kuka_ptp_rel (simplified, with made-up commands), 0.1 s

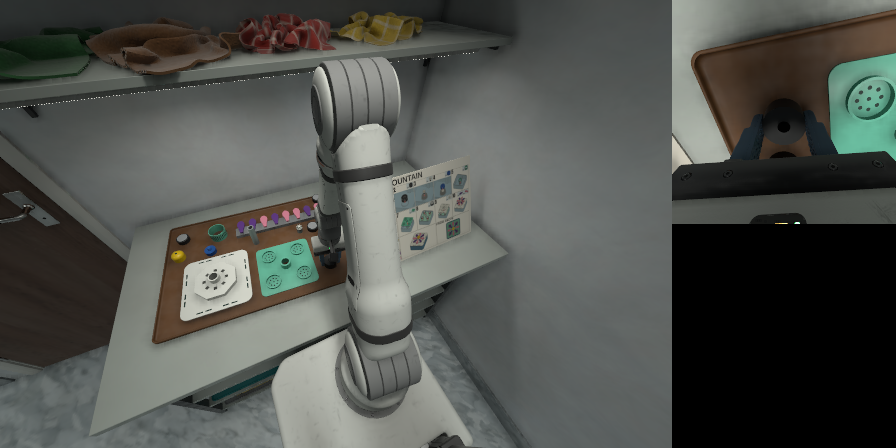R joints 8 26 137 0 18 2, 413 -50 26, 0 0 -100, 17 98 0, 44. Torso joints 516. Base. Camera -4 117 706, 61 -28 -74, -41 -91 0

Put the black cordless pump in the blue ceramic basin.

PTP_REL {A1 -0.07, A2 -0.32, A3 -0.02, A4 -0.09, A5 0.37, A6 0.15}
GRIP(34.0)
